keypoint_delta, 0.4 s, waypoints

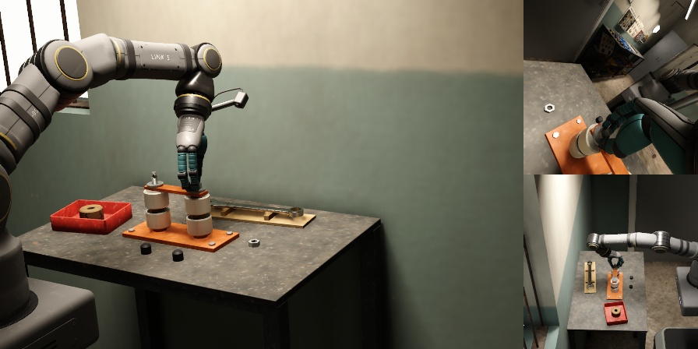R -140 413 1374, 0 100 0, -26 0 -97, 14, tips 10 27 104, 19 53 105, 6 55 105. Base. Camera 1319, -2 28 96, 100 6 0

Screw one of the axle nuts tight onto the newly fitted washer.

R501499500502501509498501492t503493501i501505500m500503500 B500500500
